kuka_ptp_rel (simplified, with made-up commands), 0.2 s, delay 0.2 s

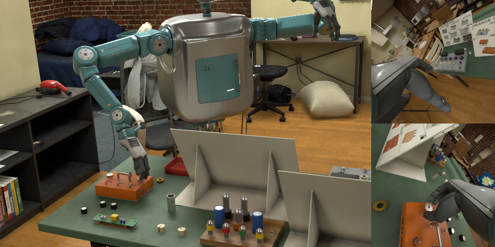R joints 0 87 -39 107 35 -19 51, 370 -456 76, 0 0 -100, 100 8 0, 30, tips 15 24 125, 24 69 126, 6 69 125. L joints 94 66 -46 119 82 -105 47, 415 315 493, 0 0 -100, -100 0 0, 96, tips 15 12 123, 21 -106 124, 4 -106 125. Torso joints 390. Base. Camera 1996 -953 807, -88 37 -31, 41 91 -6

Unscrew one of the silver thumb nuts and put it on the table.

R: PTP_REL {A1 3.52, A2 -9.32, A3 2.51, A4 3.12, A5 -3.40, A6 -22.74, A7 11.62}
L: PTP_REL {A1 -0.01, A2 -0.05, A3 -0.03, A4 -0.04, A5 -0.05, A6 0.01, A7 0.00}
